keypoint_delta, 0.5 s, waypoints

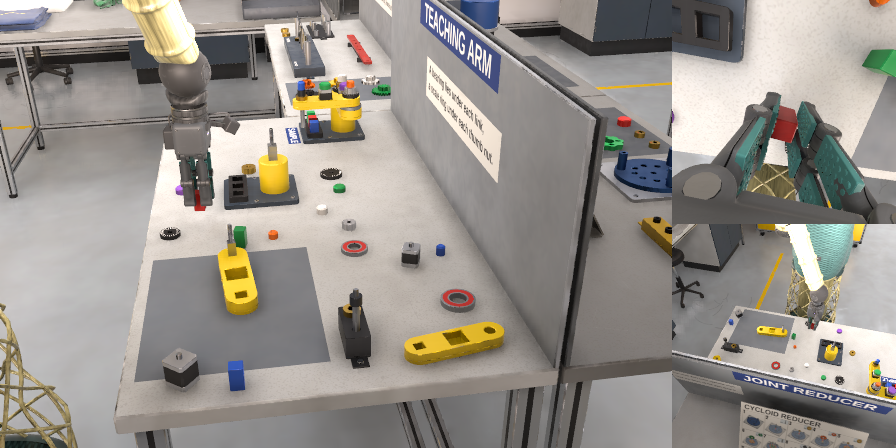R -269 584 1244, 0 100 -1, 3 -1 -100, 19. Base. Camera 652, -1 47 88, 100 2 0

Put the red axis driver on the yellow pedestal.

R546493616499499494506500509 B500500500
